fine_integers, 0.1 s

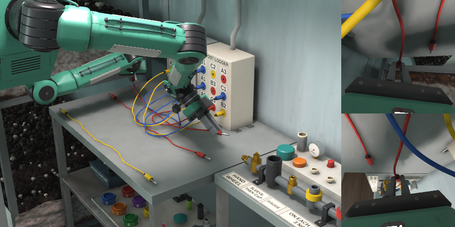R 645 -197 934, 32 -62 -71, 89 46 0, 14. L 648 394 939, 33 63 -71, -89 46 0, 13. Base. Camera -375 -1595 1800, 47 78 -42, 85 -53 -3
64546,-19672,93411,12587,20749,-5172,1356,64789,39360,93863,-12523,20689,5171,1301,0,0,0

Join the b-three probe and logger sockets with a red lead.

64500,-17844,95881,10893,21510,-4481,0,64894,37158,96375,-10880,21378,4600,13,-13,-2,0
